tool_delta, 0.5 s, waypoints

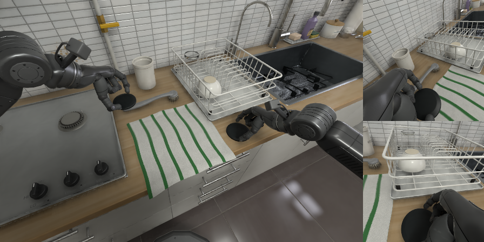R 214 448 374, -51 86 5, 10 0 99, 50, tips 15 2 124, 15 91 125, 6 43 74, -10 40 66, -21 39 60. L -166 301 358, 41 91 -2, -13 3 -99, 36, tips 16 -13 114, 15 -81 115, 6 -45 63, -10 -43 56, -22 -41 51. Base. Head 0 45. Camera 654, 0 74 67, 100 0 0

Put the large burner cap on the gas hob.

R493499512500500500499t500500500i500500501m500499500r500500500l500500500 L500500499500500500485t500490499i501510498m500500501r500501500l500500500 B500500500
